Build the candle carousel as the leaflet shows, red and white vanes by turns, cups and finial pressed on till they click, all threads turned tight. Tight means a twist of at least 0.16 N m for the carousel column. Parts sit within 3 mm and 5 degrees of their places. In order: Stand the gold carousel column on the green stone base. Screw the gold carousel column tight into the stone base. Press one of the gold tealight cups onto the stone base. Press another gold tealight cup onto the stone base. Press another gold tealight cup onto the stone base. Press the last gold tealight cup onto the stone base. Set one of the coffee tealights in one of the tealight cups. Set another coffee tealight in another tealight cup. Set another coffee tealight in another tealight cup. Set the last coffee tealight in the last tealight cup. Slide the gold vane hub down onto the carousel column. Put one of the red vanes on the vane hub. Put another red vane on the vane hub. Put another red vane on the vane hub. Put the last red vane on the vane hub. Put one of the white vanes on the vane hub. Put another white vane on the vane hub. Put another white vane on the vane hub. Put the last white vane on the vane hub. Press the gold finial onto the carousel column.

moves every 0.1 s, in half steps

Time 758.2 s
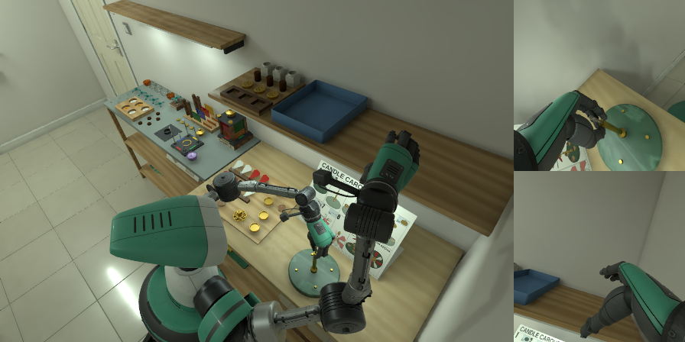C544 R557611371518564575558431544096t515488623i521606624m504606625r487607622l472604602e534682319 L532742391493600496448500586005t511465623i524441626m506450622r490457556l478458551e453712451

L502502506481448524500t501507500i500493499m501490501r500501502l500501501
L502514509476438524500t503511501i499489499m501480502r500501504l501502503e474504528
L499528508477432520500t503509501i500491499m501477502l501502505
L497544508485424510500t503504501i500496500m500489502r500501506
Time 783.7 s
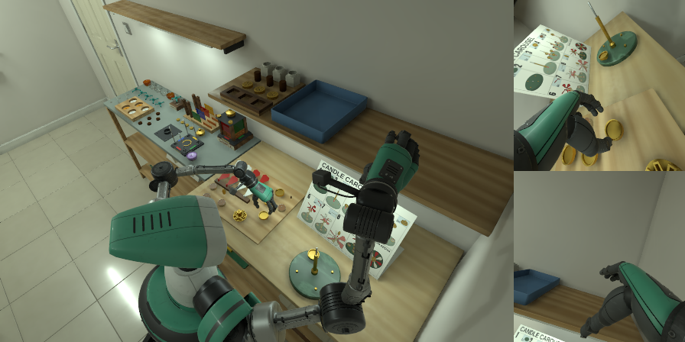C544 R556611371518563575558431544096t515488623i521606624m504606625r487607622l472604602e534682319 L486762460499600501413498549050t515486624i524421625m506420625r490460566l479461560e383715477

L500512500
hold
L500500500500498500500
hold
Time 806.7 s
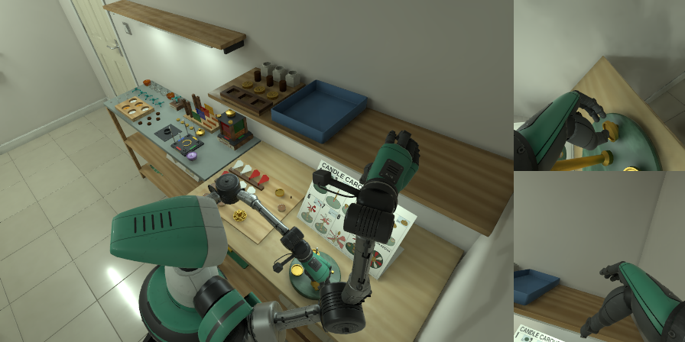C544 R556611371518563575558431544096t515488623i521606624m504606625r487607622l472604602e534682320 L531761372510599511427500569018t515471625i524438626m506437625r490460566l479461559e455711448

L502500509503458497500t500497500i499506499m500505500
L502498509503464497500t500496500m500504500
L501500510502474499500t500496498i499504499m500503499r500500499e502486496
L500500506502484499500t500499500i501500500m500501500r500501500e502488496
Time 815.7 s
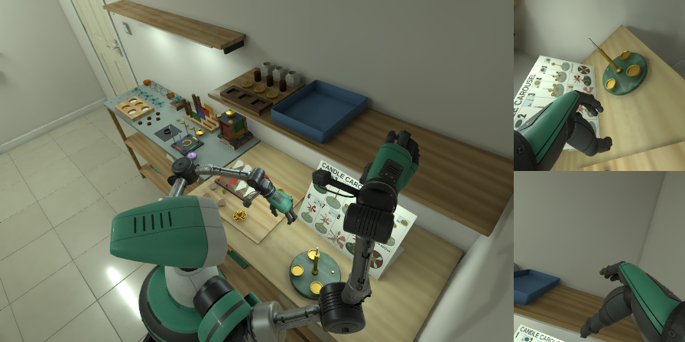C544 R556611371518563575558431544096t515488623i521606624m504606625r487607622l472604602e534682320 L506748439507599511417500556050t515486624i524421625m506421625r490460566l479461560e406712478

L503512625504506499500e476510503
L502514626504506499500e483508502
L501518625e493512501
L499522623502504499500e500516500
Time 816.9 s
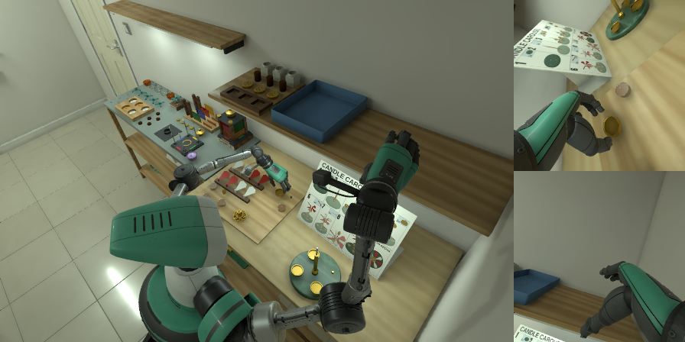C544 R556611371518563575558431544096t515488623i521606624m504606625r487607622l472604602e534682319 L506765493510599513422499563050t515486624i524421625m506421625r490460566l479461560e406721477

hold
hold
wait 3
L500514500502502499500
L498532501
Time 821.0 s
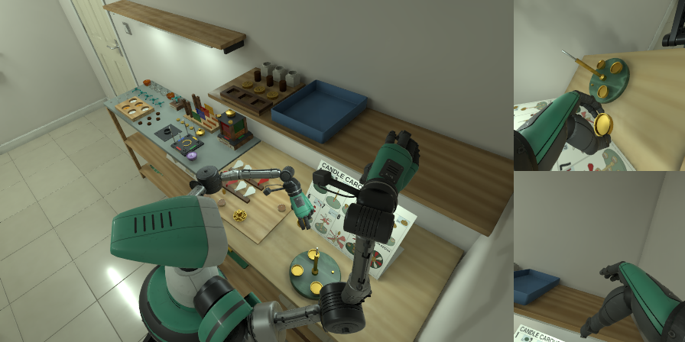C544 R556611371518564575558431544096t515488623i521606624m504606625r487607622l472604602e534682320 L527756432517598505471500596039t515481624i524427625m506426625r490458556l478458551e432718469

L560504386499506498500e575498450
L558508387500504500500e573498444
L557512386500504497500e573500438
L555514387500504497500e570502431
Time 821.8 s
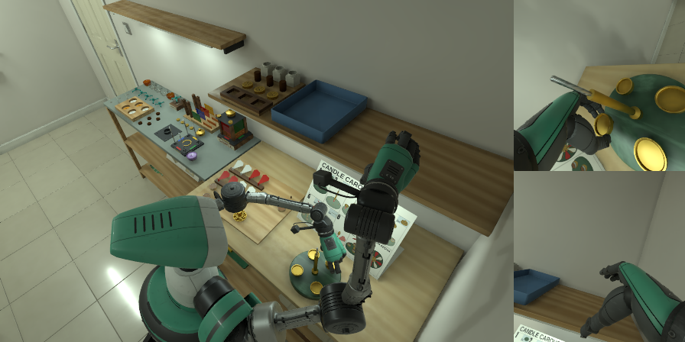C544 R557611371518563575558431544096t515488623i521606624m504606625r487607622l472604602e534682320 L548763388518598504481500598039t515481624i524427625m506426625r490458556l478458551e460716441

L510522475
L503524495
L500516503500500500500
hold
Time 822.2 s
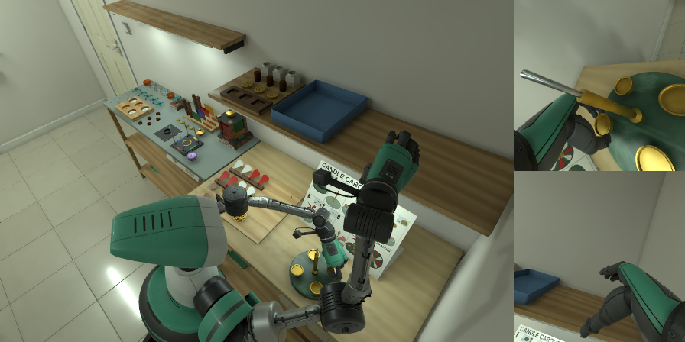C544 R556611371518564575558431544096t515488623i521606624m504606625r487607622l472604602e534682320 L549767387518598504482500598039t515481624i524427625m506426625r490458556l478458551e461719438

hold
hold
hold
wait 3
L503500500498500504500
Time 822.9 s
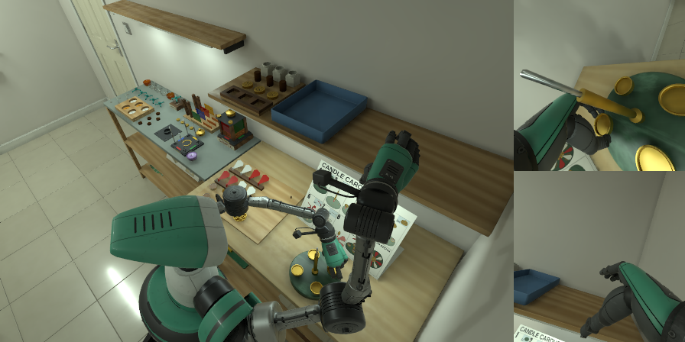C544 R556611371518563575558431544096t515488623i521606624m504606625r487607622l472604602e534682320 L549767387518598503482500598039t515481624i524427625m506426625r490458556l478458551e461719438

L503504500497500505500
L502506499498500504500
L500508500
L500508500
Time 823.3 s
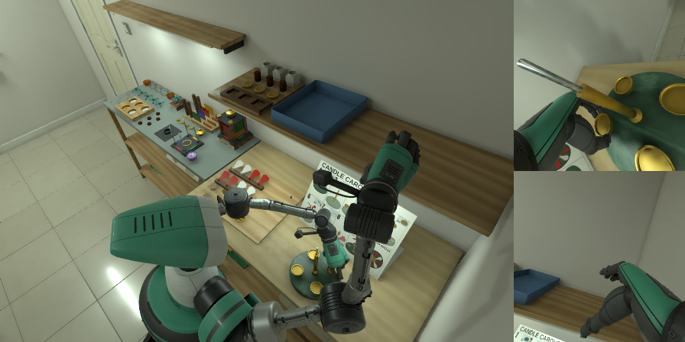C544 R557611371518563575558431544096t515488623i521606624m504606625r487607622l472604602e534682320 L550768386515599502482501598039t515481624i524427625m506426625r490458556l478458551e462720436

L498508501
hold
hold
Lt503482496i499508499r500499500
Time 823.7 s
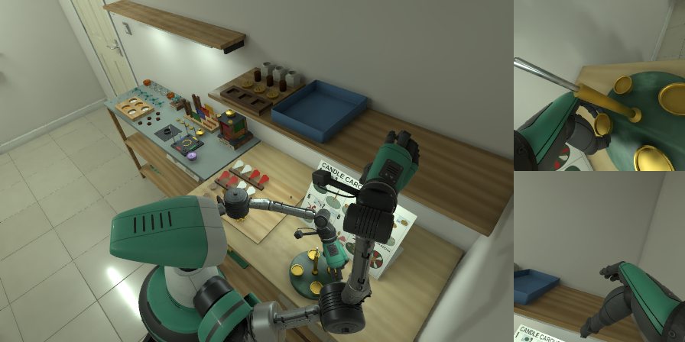C544 R556611371518563575558431544096t515488623i521606624m504606625r487607622l472604602e534682320 L549768386516599502482501598039t515481624i524427625m506426625r490458556l478458551e462720436

hold
Lt502487497i499506499m500506498
Lt500496500i500502500m500502500
L500502500t499501500i500500499m500499500r500501500
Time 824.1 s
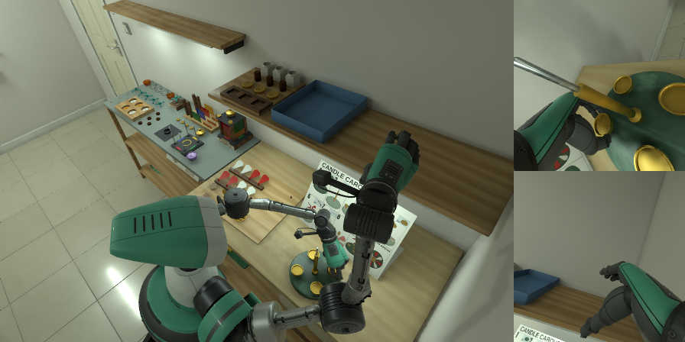C544 R556611371518563575558431544096t515488623i521606624m504606625r487607622l472604602e534682320 L549769386516599502482501598041t516481624i524426625m506426625r490457556l478458551e462720436

L500498500t499501500i500499500m500499500
L501494502t500501500i500498500m500498500
L500478500t500501500i500498500m500498500
L500466500t500501500
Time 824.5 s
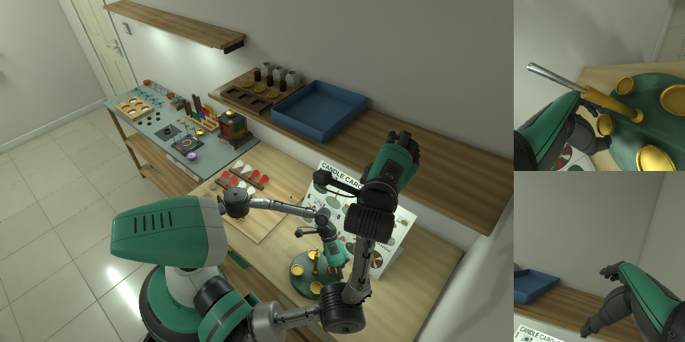C544 R557611371518564575558431544096t515488623i521606624m504606625r487607622l472604602e534682320 L550766387515599502482501598045t515483624i524424625m506423625r490458556l478458551e462719436

L498472501t500501500r500500501l500501501
Lr500501502
Lr500501506l500501504
Li500499500r500501505l500501504
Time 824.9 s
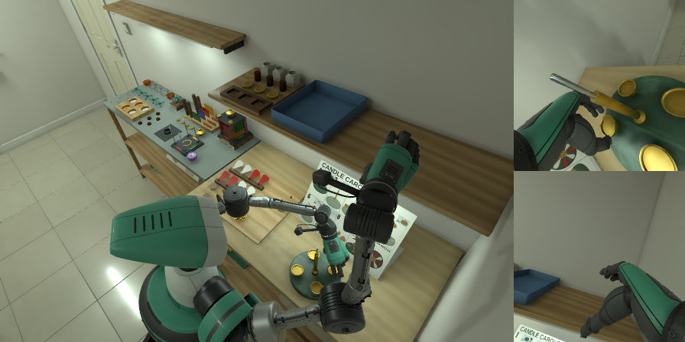C544 R556611371518563575558431544096t515488623i521606624m504606625r487607622l472604602e534682320 L549763387515599502482500598046t515484624i524424625m506423625r490459560l478460553e462718436

L499500498498498501500t500497500i500502500m500502500r500501507l501501507
L500500497500490503500t500491500i500508500m500508500
L502500499498478504500t500488500i500511500m500512500
L502500499498464507500t500489500i500511500m500512500e492486518
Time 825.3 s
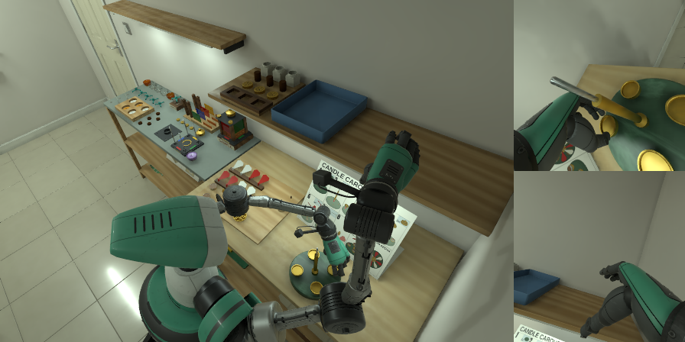C544 R556611371518563575558431544096t515488623i521606624m504606625r487607622l472604602e534682320 L550764387512599503470501596028t515474624i524432625m506432625r490460566l479461559e462718437

L502498499495454510500t500489500i500511500m500512500
L500498500494448511500t500490500i500510500m500507500
L500500500494448511500t501488497i499505499m500506498r500500499l500500499
L500500500495452510500t499500500i500501500m500502500r500500501l500501500
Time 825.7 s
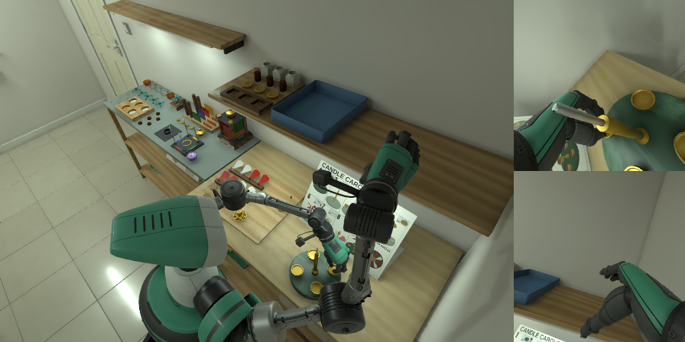C544 R556611371518563575558431544096t515488623i521606624m504606625r487607622l472604602e534682320 L549764387503600502438500578005t516462623i524442625m506442624r490460565l479461559e459714442

L500500500495458507500t500498499i499501500m500501500
L500498500495470504500t502482493i498510497m499509496r500500499l500500499e494494508
L500498500497480503500t500501501i500501501m500501501r499500500l500500501
L500500500498490501500t500496499i500502499m500503499r500500499l500499500
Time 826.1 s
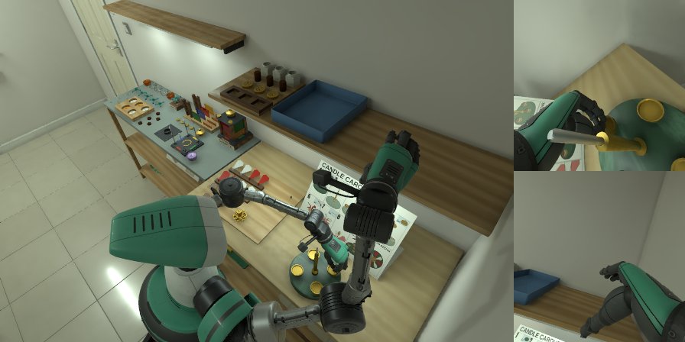C544 R556611371518563575558431544096t515488623i521606624m504606625r487607622l472604602e534682319 L549764387500600500423500564000t516458622i523445625m506446624r490460565l479461559e458712443

Lt501492497i499505498m500504499r500500497l501500497
Lt499504502i501499501m500498501r500500501l501500500
Ll500500501
Li501498501r500500502l500500502
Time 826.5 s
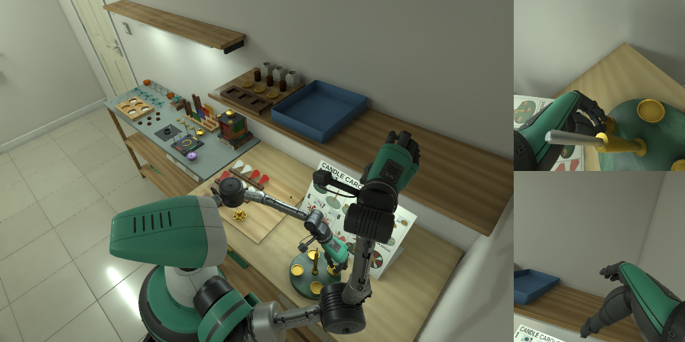C544 R557611371518563575558431544096t515488623i521606624m504606625r487607622l472604602e534682319 L550764387500600500423500564002t515461624i524444626m506444625r490460566l479461559e458712443

Ll500500501
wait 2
L499504498
L499508498500498500500
L500512500
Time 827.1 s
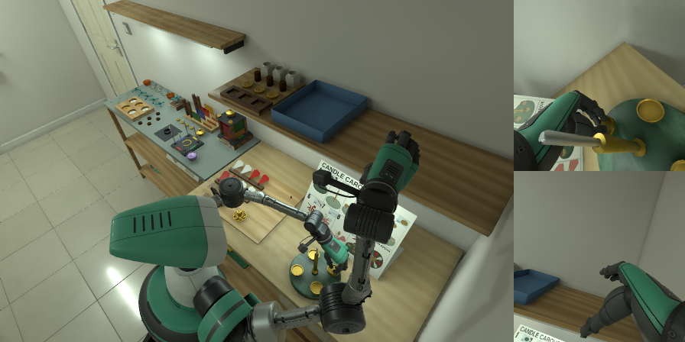C544 R556611371518563575558431544096t515488623i521606624m504606625r487607622l472604602e534682319 L549765386500600500423500563004t514462625i524444625m506444625r490460566l479461560e458712443

L500514500e501518502
L500514500e501524502
L498514501e498520501
L498514501
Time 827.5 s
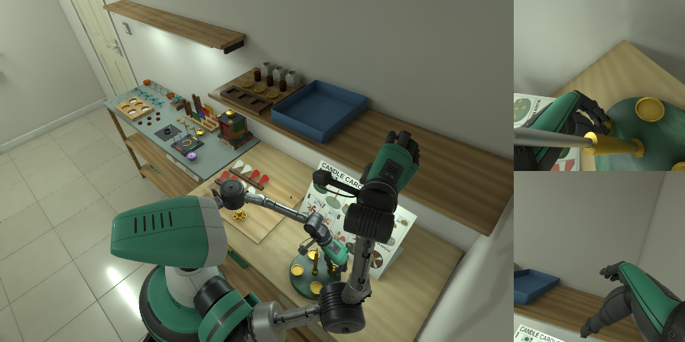C544 R556611371518564575558431544096t515488623i521606624m504606625r487607622l472604602e534682320 L550767386500600500422500563004t515462625i524444625m506444625r490460566l479461560e458716444

L500520500
L500526500t500501499
L501530502m501498501
L501534502
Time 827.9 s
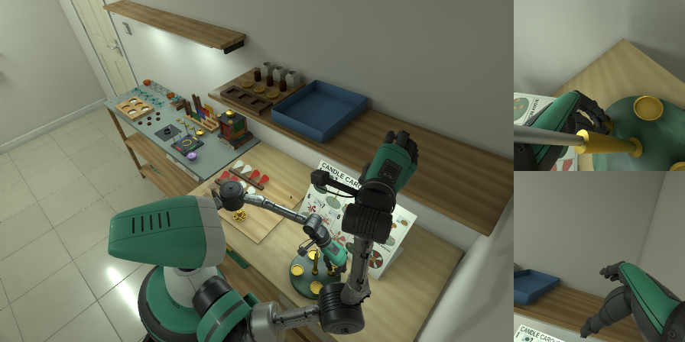C544 R556611371518563575558431544096t515488623i521606624m504606625r487607622l472604602e534682319 L549769386501600500422501563003t515463624i524445625m506446624r490460566l479461560e458717443

L500534500i500498501
L500534500m500498501
L500534500t501494498i500502499m500502499r500500499l500500499
Lt502488496i499505498m499506497r500500497l500500497
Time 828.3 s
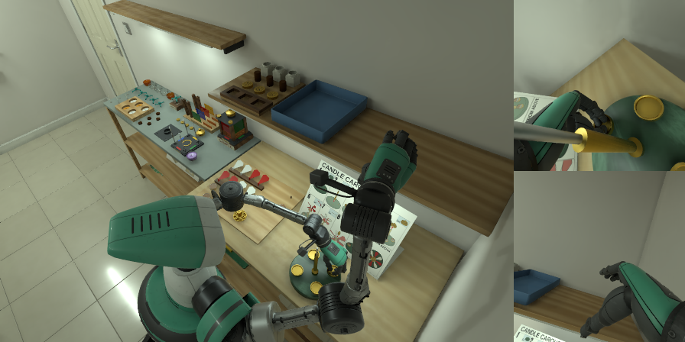C544 R555611371518563575558431544096t515488623i521606624m504606625r487607622l472604602e534682319 L549769386501600499422501563003t515463623i523446625m507445625r490460566l479461559e458717443

Lt502483494i499507497m499507496l501500497
L500530500t502483494m499506497
L502512499t501492498i500499500m500496501l501500500
L505492496t500510502i501484503m501483504r500500502l500500502
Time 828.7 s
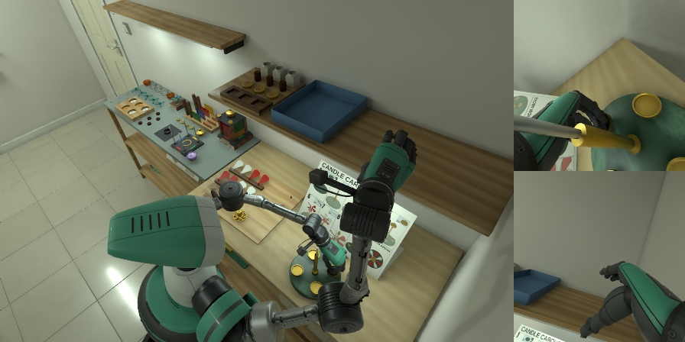C544 R555611371518563575558431544096t515488623i521606624m504606625r487607622l472604602e534682319 L549770387500600500422500563000t515459622i523449623m506450622r490460563l479461557e458717444

L506478495t500523502i502478502m501475503l500500503
L500468500t500524502i501478501m500479502l500500502
L491470511i500481500m500483501r500500501l500500501
L483478529i499492500m500495500
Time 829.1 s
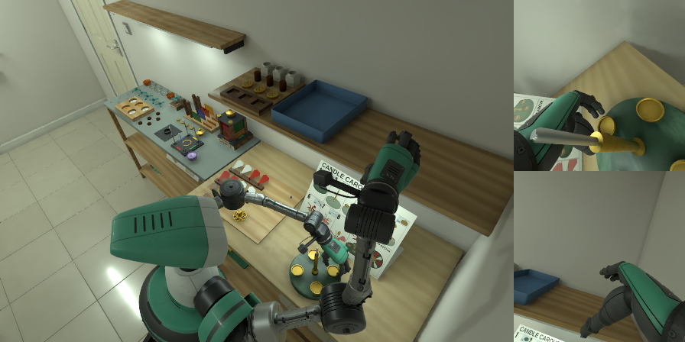C544 R556611371518563575558431544096t515488623i521606624m504606625r487607622l472604602e534682319 L549765387500600500422500563041t515481624i524425625m506424625r490460565l479461559e458715444

L466486562i500499500e463490551
L450490592e442492573
L441492611e427498580
L436494618500498503500e423504573
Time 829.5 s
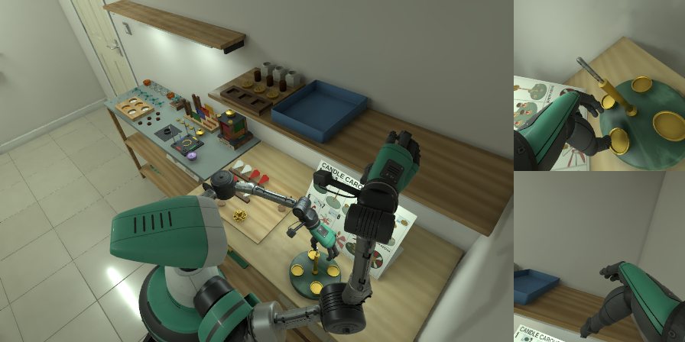C544 R557611371518563575558431544096t515488623i521606624m504606625r487607622l472604602e534682319 L540762404500600500422500563045t515483624i524423625m506423625r490460566l479461559e446714458

L436494621e416506566
L437494619e416506556
L438498621e418508546
L440500622e421508537
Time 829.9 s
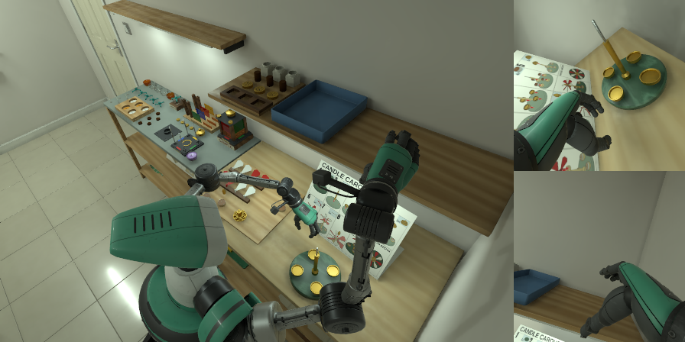C544 R556611371518563575558431544096t515488623i521606624m504606625r487607622l472604602e534682319 L527761430500600500422500562045t515483624i524423625m506423625r490460566l479461559e429715471

L440502622e426508531
L441504621501502502500
L444502616
L448504607501502502500
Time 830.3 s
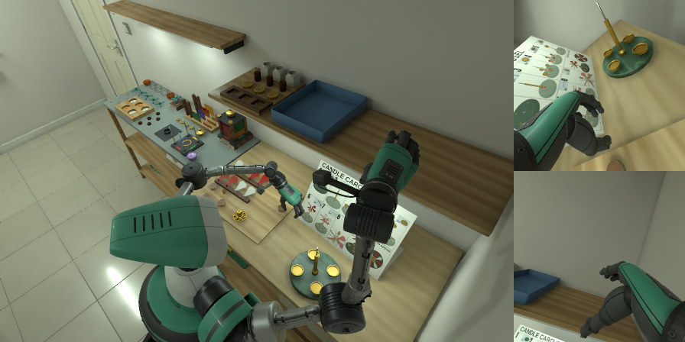C544 R556611371518563575558431544096t515488623i521606624m504606625r487607622l472604602e534682319 L514762456500600500422500563045t515483624i524424625m506423625r490460566l479461559e414718476

L458504588
L468506563500502503500e480498504
L484514533
L495520512
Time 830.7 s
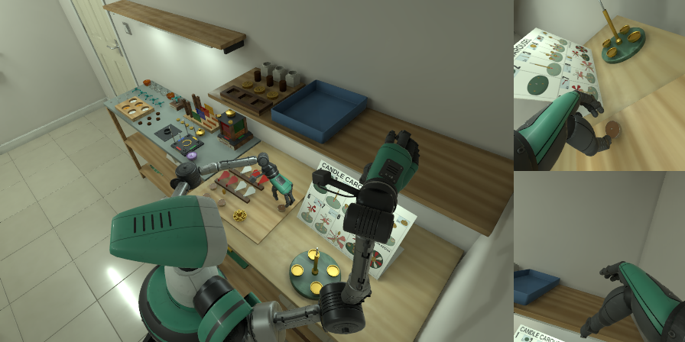C544 R556611371518563575558431544096t515488623i521606624m504606625r487607622l472604602e534682319 L507763470499600500423499564045t515483624i524424625m506423625r490460566l479461559e409718477

L500516500
hold
L500500497
hold
